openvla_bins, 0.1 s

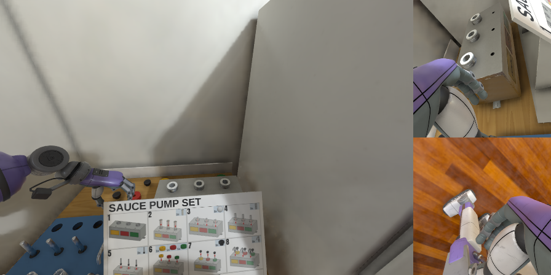R 188 880 171, -28 8 96, -23 96 -15, 30, tips 15 25 124, 21 69 125, 4 69 126, -12 70 122. L -304 216 471, 0 89 46, -88 22 -42, 56, tips 15 -11 124, 24 -82 126, 7 -82 126, -10 -40 66. Base. Camera 1354, 0 -89 -45

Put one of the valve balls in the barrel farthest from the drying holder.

128 128 128 128 128 128 79 128 128 128 128 128 128 128 128 128 128 128 128 116 137 116 128 131 129 150 128 128 128 128 128 128 128 128 128 128 128 128 128 128 128
